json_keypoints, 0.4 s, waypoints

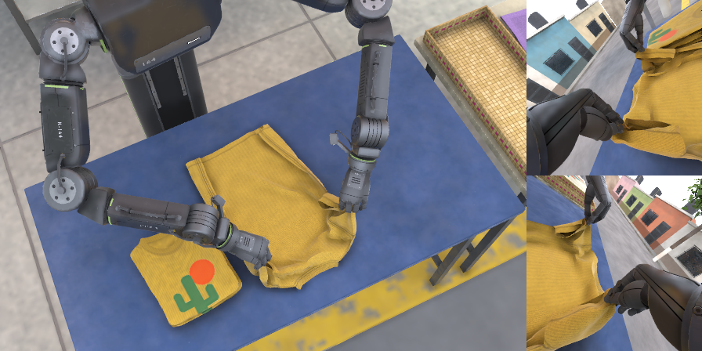R 583 -45 900, 8 9 -99, 68 72 13, 0, tips 12 44 103, 19 40 105, 1 45 107, -11 39 102, -23 40 92. L 586 192 906, 10 -10 -99, -67 73 -14, 0, tips 13 -35 104, 18 -43 106, 3 -38 106, -10 -38 102, -23 -40 91. Base. Camera 1015 -224 2268, -40 19 -90, 50 86 -4
{"right": {"points": [573.0, -56.0, 1018.9, 576.3, -51.8, 898.6, 589.9, -37.5, 901.2], "thumb": [12.4, 44.0, 103.1], "index": [18.7, 39.8, 104.7], "middle": [1.4, 45.2, 107.5], "ring": [-10.9, 38.6, 102.2], "little": [-23.3, 40.1, 91.7]}, "left": {"points": [574.1, 204.5, 1024.3, 579.0, 199.6, 904.1, 592.3, 184.9, 906.9], "thumb": [13.3, -34.8, 104.2], "index": [18.2, -43.4, 105.9], "middle": [3.0, -38.0, 105.5], "ring": [-10.4, -38.4, 101.9], "little": [-23.3, -39.7, 91.5]}, "base": [0.0, 0.0, 0.000]}

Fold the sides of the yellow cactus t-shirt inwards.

{"right": {"points": [568.2, -10.4, 1003.4, 570.4, -7.8, 883.1, 584.9, 5.8, 885.3], "thumb": [19.5, 81.0, 75.1], "index": [14.0, 15.9, 89.5], "middle": [5.1, 27.9, 97.0], "ring": [-10.9, 39.0, 102.1], "little": [-23.1, 40.6, 91.7]}, "left": {"points": [573.7, 215.6, 1020.7, 578.5, 210.7, 900.4, 591.7, 195.9, 903.3], "thumb": [20.1, -74.6, 75.3], "index": [14.7, -16.4, 90.6], "middle": [5.5, -25.5, 96.8], "ring": [-10.4, -38.3, 101.9]}, "base": [-0.3, 0.0, 0.000]}
